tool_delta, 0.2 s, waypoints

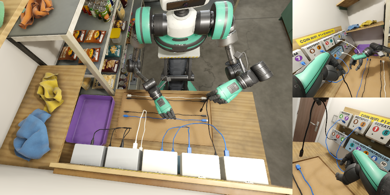R 35 854 270, 39 86 -33, 30 -46 -84, 16, tips 15 25 124, 15 68 125, 6 44 74, -10 40 66, -22 39 60. L 195 685 304, -51 86 9, 70 35 63, 0, tips 6 -49 121, 18 -42 122, 6 -45 63, -10 -43 56, -22 -42 51. Base. Camera 1034, -13 90 41, 99 14 0

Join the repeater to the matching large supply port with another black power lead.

R526499493512509511501t500500500i500500500m500500500r500500499l500500500 L500500500500500500501t510495499i500501499m500501500r500500500l501501501 B500500500
